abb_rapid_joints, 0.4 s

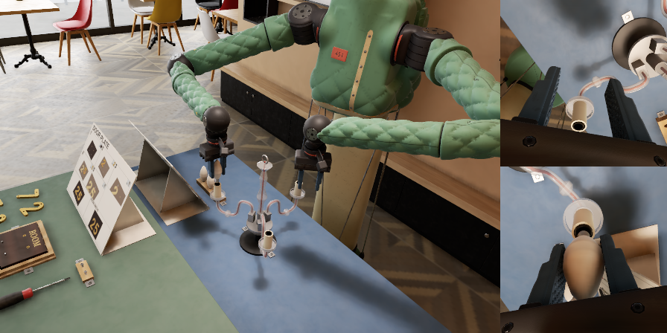R joints 56 51 -71 116 68 -91 -8, 665 -216 260, 0 2 -100, 94 -35 -1, 33. L joints 86 41 -107 127 -105 77 117, 567 91 292, 0 0 -100, 49 -87 0, 46. Torso joints 900. Base. Camera 1525 493 1028, -69 -46 -55, -58 81 5
T_ROB_R: MoveAbsJ [55.8,50.7,-70.6,115.9,67.7,-90.9,-8.3], vmax, fine, tool0;
T_ROB_R: g_MoveTo 33.1;
T_ROB_L: MoveAbsJ [86.4,41.3,-106.8,126.8,-104.6,76.6,117.3], vmax, fine, tool0;
T_ROB_L: g_MoveTo 45.6;
Set_torso [899.9];
Set_base [0.0,0.0,0.0];

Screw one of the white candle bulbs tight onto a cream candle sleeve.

T_ROB_R: MoveAbsJ [55.2,50.2,-71.2,115.0,67.0,-90.8,-8.5], vmax, fine, tool0;
T_ROB_R: g_MoveTo 28.2;
